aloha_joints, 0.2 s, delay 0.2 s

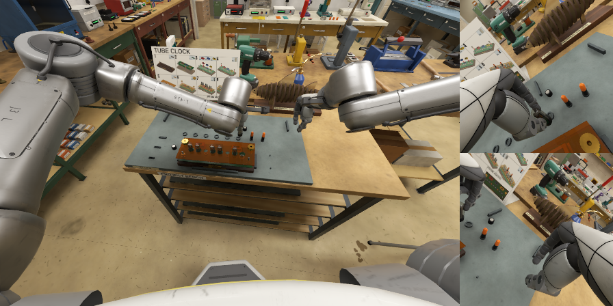R joints 111 83 -126 137 45 -50 95, 567 -282 167, 0 0 -100, 100 -1 0, 10, tips 15 32 134, 17 70 135, 7 47 80, -11 43 71. L joints 95 31 -95 111 51 -70 102, 621 -83 118, 0 0 -100, -98 17 -1, 4, tips 16 -37 134, 17 -66 135, 7 -47 72, -11 -45 63. Torso joints 715. Base. Head -4 50. Camera 133 -8 549, 64 -4 -77, -7 -100 0
[1.658, 0.545, -1.666, 1.936, 0.883, -1.225, 1.785, 0.04, 0.016, -0.037, 0.134, 0.017, -0.066, 0.135, 0.007, -0.047, 0.072, -0.011, -0.045, 0.063, 1.935, 1.457, -2.196, 2.398, 0.778, -0.881, 1.663, 0.10, 0.015, 0.032, 0.134, 0.017, 0.070, 0.135, 0.007, 0.047, 0.080, -0.011, 0.043, 0.071, 0.715, 0.000, 0.000, 0.000, -0.071, 0.868]

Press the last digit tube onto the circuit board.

[1.684, 0.555, -1.658, 2.180, 0.854, -1.375, 1.952, 0.00, 0.019, -0.067, 0.120, 0.022, -0.036, 0.121, 0.007, -0.048, 0.068, -0.011, -0.046, 0.060, 1.933, 1.455, -2.196, 2.396, 0.776, -0.880, 1.663, 0.10, 0.015, 0.031, 0.134, 0.016, 0.070, 0.135, 0.006, 0.047, 0.080, -0.011, 0.043, 0.071, 0.715, 0.000, 0.000, 0.000, -0.070, 0.868]
